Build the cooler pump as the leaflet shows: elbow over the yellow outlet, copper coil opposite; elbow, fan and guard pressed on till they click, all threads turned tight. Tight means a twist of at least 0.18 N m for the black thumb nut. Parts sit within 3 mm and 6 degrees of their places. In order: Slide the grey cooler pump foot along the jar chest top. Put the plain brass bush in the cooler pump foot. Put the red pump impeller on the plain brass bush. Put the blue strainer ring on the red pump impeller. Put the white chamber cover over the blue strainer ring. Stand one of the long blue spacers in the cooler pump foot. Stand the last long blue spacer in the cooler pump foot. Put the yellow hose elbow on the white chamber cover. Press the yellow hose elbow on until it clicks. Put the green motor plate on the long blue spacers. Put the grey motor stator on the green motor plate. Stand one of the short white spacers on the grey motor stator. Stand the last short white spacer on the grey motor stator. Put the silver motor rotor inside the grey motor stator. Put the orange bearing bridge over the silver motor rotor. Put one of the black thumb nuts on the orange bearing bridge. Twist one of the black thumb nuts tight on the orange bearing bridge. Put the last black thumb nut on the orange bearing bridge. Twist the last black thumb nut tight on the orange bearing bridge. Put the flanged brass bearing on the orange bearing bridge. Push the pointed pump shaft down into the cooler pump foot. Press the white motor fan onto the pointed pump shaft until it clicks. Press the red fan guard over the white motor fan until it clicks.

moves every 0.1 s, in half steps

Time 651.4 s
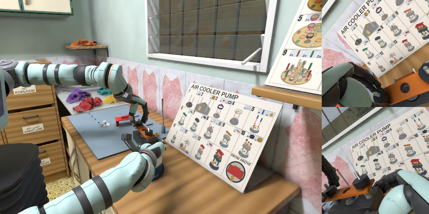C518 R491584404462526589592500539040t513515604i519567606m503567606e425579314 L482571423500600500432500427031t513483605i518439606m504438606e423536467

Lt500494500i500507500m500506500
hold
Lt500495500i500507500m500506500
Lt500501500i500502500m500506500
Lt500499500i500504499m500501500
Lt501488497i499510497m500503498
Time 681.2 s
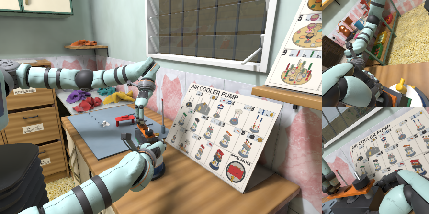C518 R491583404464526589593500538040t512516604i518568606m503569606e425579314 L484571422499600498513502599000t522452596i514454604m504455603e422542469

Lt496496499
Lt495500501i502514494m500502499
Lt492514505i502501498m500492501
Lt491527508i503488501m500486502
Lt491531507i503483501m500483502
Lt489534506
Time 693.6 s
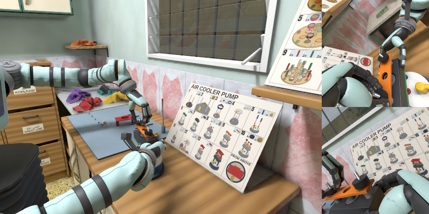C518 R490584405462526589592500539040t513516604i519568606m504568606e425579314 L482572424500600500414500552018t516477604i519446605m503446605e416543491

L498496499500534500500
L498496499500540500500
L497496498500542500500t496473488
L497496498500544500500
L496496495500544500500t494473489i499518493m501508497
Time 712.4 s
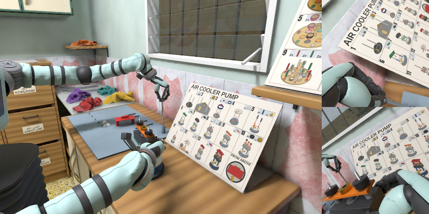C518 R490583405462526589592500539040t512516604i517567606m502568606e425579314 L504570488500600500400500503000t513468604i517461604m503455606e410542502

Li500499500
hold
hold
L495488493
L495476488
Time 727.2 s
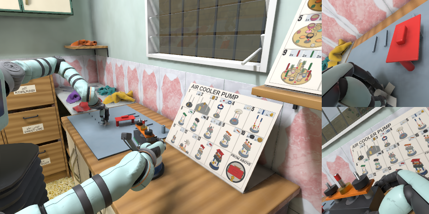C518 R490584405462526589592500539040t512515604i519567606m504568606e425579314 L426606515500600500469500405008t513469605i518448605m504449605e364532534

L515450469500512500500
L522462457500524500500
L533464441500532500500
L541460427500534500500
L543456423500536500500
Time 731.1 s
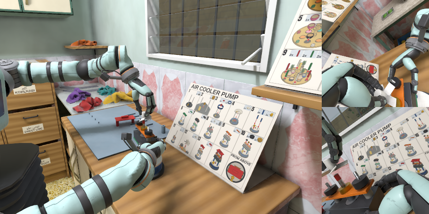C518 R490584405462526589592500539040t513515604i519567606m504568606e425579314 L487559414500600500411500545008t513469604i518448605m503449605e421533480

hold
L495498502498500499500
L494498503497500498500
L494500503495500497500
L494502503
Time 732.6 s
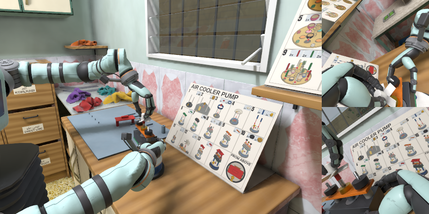C518 R490584405462526589592500539040t513515604i519567606m504568606e425579314 L486561414501600496411503545008t511470604i518449605m503449605e420535483

L496500503
L496502500
hold
hold
hold
L496500500t502487496
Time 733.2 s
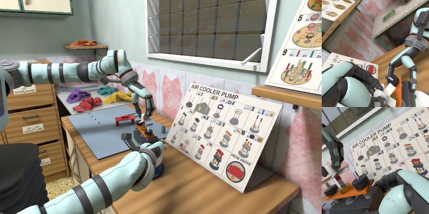C518 R490584405462526589592500539040t513515604i519567606m504568606e425579314 L486562414501600496411503545008t511470604i518449605m503449605e420536483

L496504500
L498506499
L498508499
L496508500
L496510500
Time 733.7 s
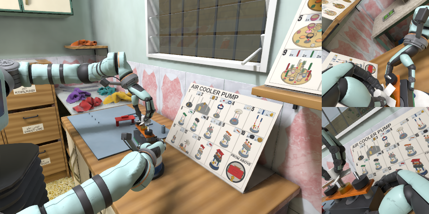C518 R490584405462526589592500539040t513515604i519567606m504568606e425579314 L486564414502600496411503545008t512470604i518449605m503450605e419537484

L498514499
L498518499t503487496
L497518501
Lt502486495i499507498
hold
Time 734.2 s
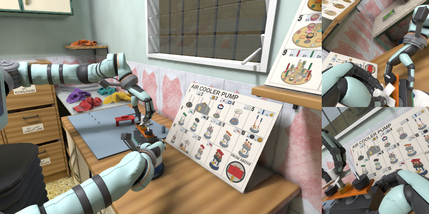C518 R490584405462526589592500539040t513516604i519567606m504568606e425579314 L486565415502600496411504545008t512470604i518449605m503450605e419538484

L498516499
hold
L500510500
Rt503537485 L500500500
L498498499
hold
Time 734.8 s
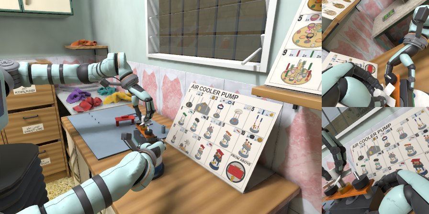C518 R490584405462526589592500539040t513516604i519567606m504568606e425579314 L486564414502600496411503545008t512469604i518448605m503449605e420537483

L496498500
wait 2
Lt501493498i499504499m500503499
Lt500500499i500501500m500501500
Lt500501500i500499500m500499500
Lt500501500i500498500m500498500
Lt500501500i500497500m500497500
Lt500502500i500497500m500497500
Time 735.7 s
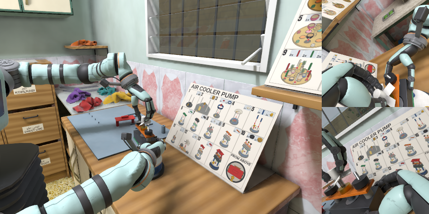C518 R490584405462526589592500539040t513516604i519567606m504568606e425579314 L486564415502600496411503545013t512472604i518445605m503447605e419537484

Lt501509500i500492500m500492500
Li500494500m500494500
Li500497500
hold
hold
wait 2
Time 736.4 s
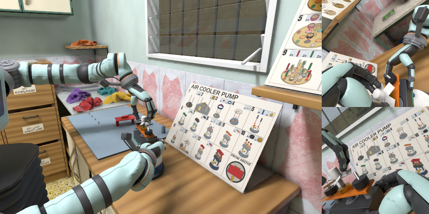C518 R490584405462526589592500539040t513516604i519567606m504568606e425579314 L486564415501600496411503545028t513481604i518440605m503440605e419537484

L497470505
L493446517500502500500
L484458541500508500500
L474484566500516500500
L468506585500520500500
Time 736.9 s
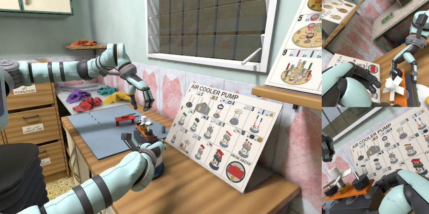C518 R490584405462526589592500539040t513516604i519567606m504568606e425579314 L483557423502600496414503550028t513481604i518440605m503440605e416535491

L467522596502522501500
L466530598502522501500
L466530598502522501500
L466530598502522501500
L466530598502520501500
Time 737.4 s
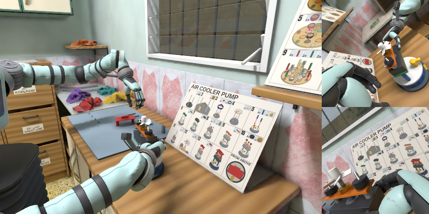C518 R490584405462526589592500539040t513516604i519567606m504568606e425579314 L474565450502600497426503567028t513481604i518440605m503440605e402543511

L466530598503520502500
L466530598503522502500e449526538
L466530598502522501500
L466530598501522503500
L466530598503522504500
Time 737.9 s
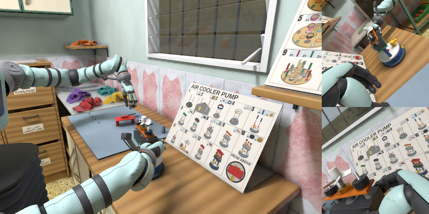C518 R490584405462526589592500539040t513516604i519567606m504568606e425578314 L465573478501600498441502580028t513481604i518440605m503440605e387548523

L466530598503520502500
L466530598502520501500
L466530598502522501500
L466530598502522501500
L466532593503520499500
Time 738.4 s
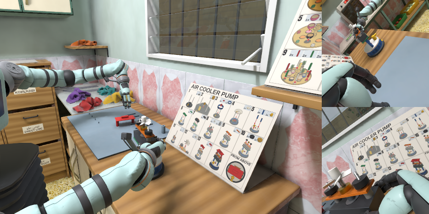C518 R490584405462526589592500539040t513516604i519567606m504568606e425578314 L457581502500600499456501590028t513481604i518440605m503440605e377550528

L473536568504516500500
L485536540503510502500
L493522517
L495506504
L497498498
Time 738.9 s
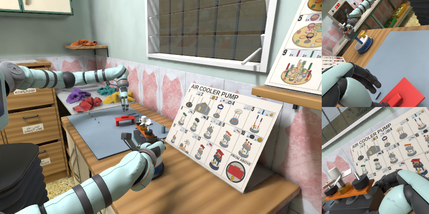C518 R490584405462526589592500539040t512516604i519567606m504568606e425578314 L453590516500600500465500594028t513481604i518440605m503440605e376552528

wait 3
L498496495
hold
hold
L499496497
hold
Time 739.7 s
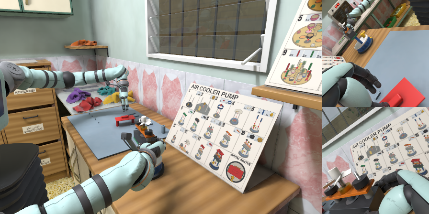C518 R490584405462526589592500539040t512516604i519567606m504568606e425578314 L453590516500600500465500594028t513481604i518440605m503440605e376552528

hold
L497516496
L497538496
L497546496
L496542495
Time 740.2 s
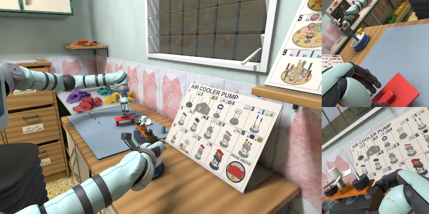C518 R490584405462526589592500539040t512516604i519567606m504568606e425578314 L453598516499600500465500594028t513481604i518440605m503440605e376556527

L497524498
hold
L497498496
L497496496t500498500i500502500m500503500
Lt500495500i500504500m500505500
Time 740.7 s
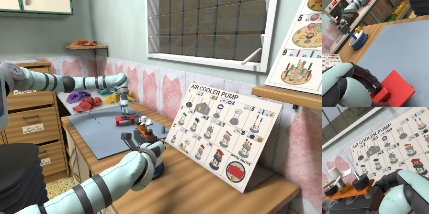C518 R490584405462526589592500539040t512516604i519567606m504568606e425578314 L453601515500600500465500594027t513480604i518441605m503441605e376558526

Li500505500m500505500
Lt500496500i500505500m500505500
Lt500497500i500505500m500505500
L497496496498500499500t500497500i500505500m500505500
Lt500496500i500505500m500506500
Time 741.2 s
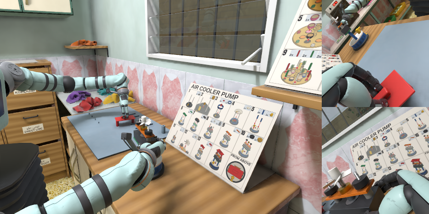C518 R490584405462526589592500539040t512516604i519567606m504568606e425578314 L453601515500600499465501594013t513474604i518449605m503449606e376558526

Lt500496500i500505500m500506500
Lt500501500i500505500m500500499
Lt500494499i499503499m501503499
Lt502483494i499508496m501506497
Lt503474489i499513493m501509496
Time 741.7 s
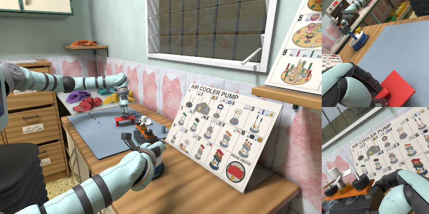C518 R490584405462526589592500539040t512516604i519567606m504568606e425578314 L453601515500600499465501594009t513473604i518451605m504451606e376558526

L498496499t503473488i499516493m500510495
Li499517493
hold
hold
Li493513494
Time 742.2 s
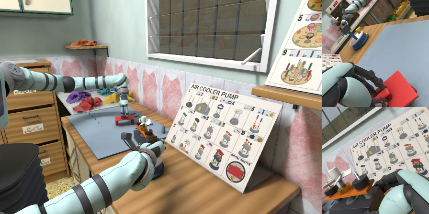C518 R490583405462526589592500539040t512516604i519567606m504568606e425578314 L453601516500600499465501594008t513474605i524455604m503452605e376558526

L498492495
L502470488
L505448480500498500500
L508448465500488500500
L512458454500476500500t504473488i496515493
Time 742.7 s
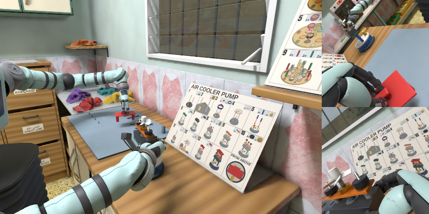C518 R490584405462526589592500539040t512516604i519567606m504568606e425578314 L454593512500600500461500592008t513473604i521453605m503452605e376555527

L516460438500468500500
L523454423500464500500
L526450418500464500500
L526450418499464497500
L525452415499464497500
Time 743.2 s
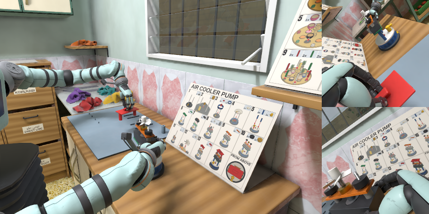C518 R490584405462526589592500539040t512516604i519567606m504568606e425578314 L461580490500600500431500572008t513473604i518452605m502452605e377550528

L525452415498464499500
Rt505537484 L526450418498462499500
L526450418500462500500
L524452417500464500500
L524452417498464499500
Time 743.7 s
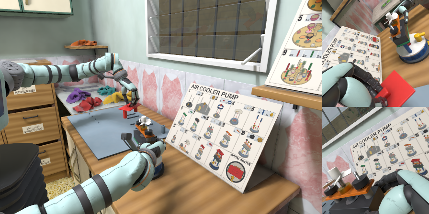C518 R490584405462526589592500539040t513515604i519567606m504568606e425578314 L469568467499600500410499544008t513473604i518452605m502452605e390542522

L524452417498462499500
L526452418500462500500
L526450418501464498500
L524450417501464498500
L523452419498462499500
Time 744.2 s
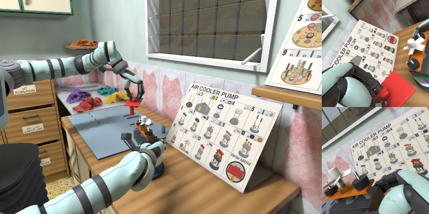C518 R490584405462526589592500539040t513515604i519567606m504568606e425579314 L476555445499600500400499510008t513473604i518452605m502452605e407530507

L523452419498462499500
L524452417501464498500e549454406
L523452419501464498500
L520458428498464499500
L516466438498464499500
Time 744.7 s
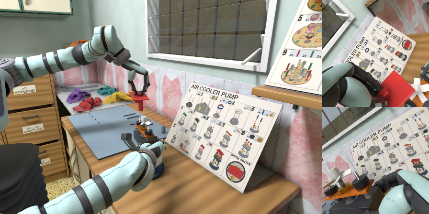C518 R490584405462526589592500539040t513516604i519567606m504568606e425579314 L483544424499600500403499475008t513473604i518452605m502452605e418516482

L513478452501468498500
L509492464501476498500t502474488
L508514465498486499500
L508534465
L506546478
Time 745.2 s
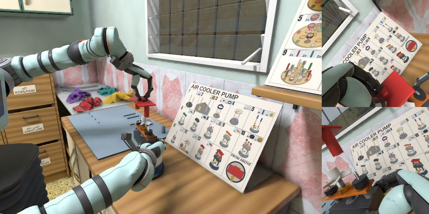C518 R490584405462526589592500539040t513516604i519567606m504568606e425579314 L487548414499600500408499460008t513473604i518452605m502452605e421514465

L500548491
L497528496
hold
hold
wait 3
L496498503
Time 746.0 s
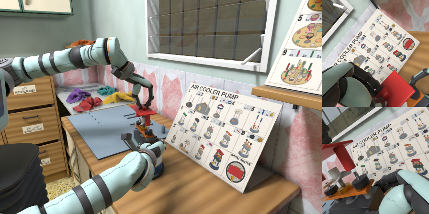C518 R490584405462526589592500539040t513516604i519567606m504568606e425579314 L487553413500600499408500460008t513473604i518452605m502452605e422517465

hold
hold
L496496500
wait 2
L497498501502502497500
L497500501501504494500
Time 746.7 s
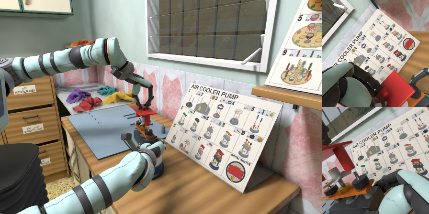C518 R490584405462526589592500539040t513516604i519567606m504568606e425579314 L487554414501600500408501461008t513473604i518452605m502452605e422518466

L497502501501504494500
L496502500501504494500
L497502501
L499502502
hold
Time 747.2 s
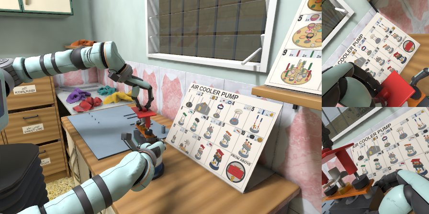C518 R490584405462526589592500539040t513516604i519567606m504568606e425579314 L487555414505600500407505463008t513473604i518452605m502452605e422519468

L496498500
L492498498
L495498497
Rt503538484 L497500496
L499500497t502474489i499517492
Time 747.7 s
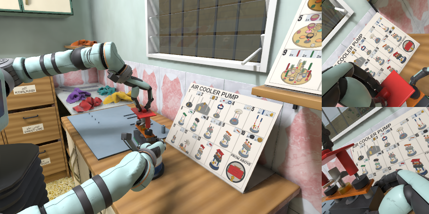C518 R490584405462526589592500539040t513516604i519567606m504568606e425579314 L487556414505600500407505463008t513473604i518452605m502452605e422519468

L502498501
L501498503
L497500501
L496500500
L496500500
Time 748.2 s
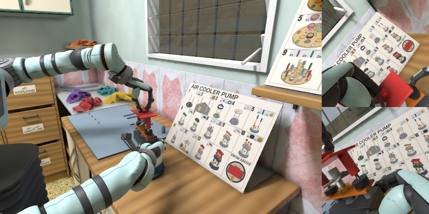C518 R490584405462526589592500539040t513516604i519567606m504568606e425579314 L487556414505600500407505463008t511473604i514452605m502452605e422520468

hold
hold
hold
L496498500
L496502500
L497506501
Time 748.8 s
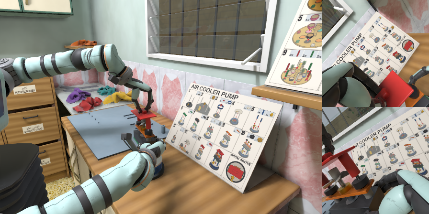C518 R490584405462526589592500539040t513516604i519567606m504568606e425579314 L487557414505600500407505463008t511473604i514452605m502452605e422520468

L497506501
L497506501t502474489
L497510501
L497512501
L496514503
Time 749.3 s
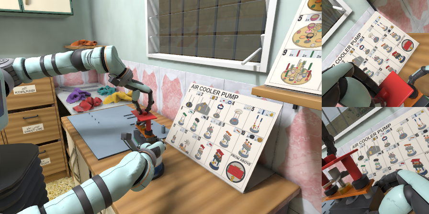C518 R490584405462526589592500539040t513516604i519567606m504568606e425579314 L487558413505600500407505463008t511472604i514452605m502452605e422521468

L496516503
Lt504474489i503516493
hold
L499514502
hold
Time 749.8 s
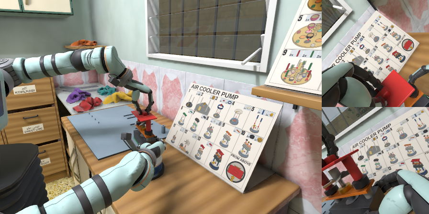C518 R490583405462526589592500539040t512516604i518567606m504568606e425579314 L487558414505600500407505463008t514472604i521452605m503452605e422521468

L498512499
L498506499
L498500499501500498500
L497492498
L497490498
hold
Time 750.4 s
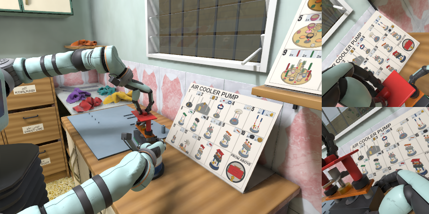C518 R490584405462526589592500539040t513515604i519567606m504568606e425579314 L487558414505600500407505463008t514473604i521452605m503452605e422520468

hold
L496496500500500500500
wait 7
Lt501481493i496512495m501507497
Lt500494498i498503499m500502499
Lt500501500i501500500m500499500
Lt500501500i501499500m500499500
Lt500502500i501499500m500498500
Lt500502500i501498500m500498500
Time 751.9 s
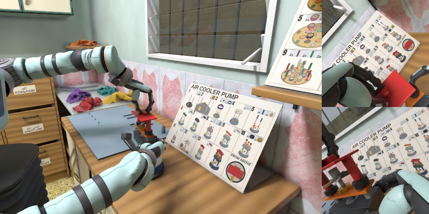C518 R490584405462526589592500539040t513516604i519567606m504568606e425579314 L487558414505600500407505463013t514475604i521449606m503450606e422520468

Lt500506499i500493499m500493499
Lt499506500i498491499m500492499
Lt499504500i497493500
Li497497500
Lt499500500
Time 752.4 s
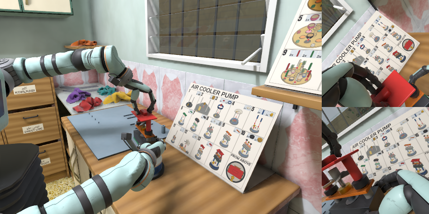C518 R490584405462526589592500539040t513516604i519567606m504568606e425579314 L487558414505600500407505463027t513481604i519441605m503441605e422520468

hold
Li499500500
Lm501500500
hold
R498496499
hold
Rt504537485 L497498501
hold
Rt503531490i499477495m500488498 L497494501
Rt501512498i500491499m500495499 L497472501
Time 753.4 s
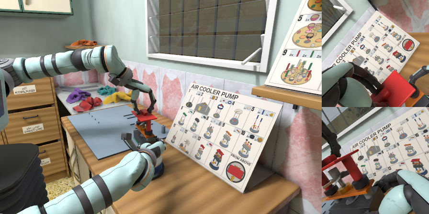C518 R490584405462526589592500539040t513515604i519567606m504568606e425579314 L487557414505600500407505463027t513480604i518441605m504441605e422520468

Rt500499500i500501500m500501500 L495448502
L480436514
R496496500t500499500i500502500m500502500 L464438530
Rt500499500i500502500m500502500 L447452548
Rt500495500i500504500m500505500 L435470562
